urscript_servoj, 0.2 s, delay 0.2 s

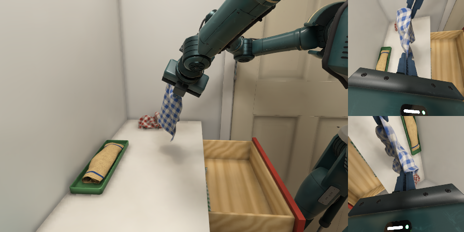R joints 73 35 -63 106 51 -95 -28, 547 -144 1075, 53 0 -85, 85 -5 53, 4. L joints 114 21 -135 91 4 14 71, 549 -20 1046, 27 -74 -61, -91 0 -41, 2. Torso joints 447. Base. Camera 481 665 1208, 11 -94 -32, -99 -11 0
servoj([1.2668, 0.6178, -1.0933, 1.8575, 0.8971, -1.6594, -0.4808]) # right
rq_move(247) # right
servoj([1.9958, 0.3702, -2.3571, 1.5967, 0.0724, 0.2485, 1.2419]) # left
rq_move(251) # left
set_torso([0.447])
set_base([0.000, 0.000, 0.0000])

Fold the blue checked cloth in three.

rq_move(241) # right
servoj([1.9958, 0.3717, -2.3567, 1.5972, 0.0716, 0.2490, 1.2406]) # left
rq_move(255) # left
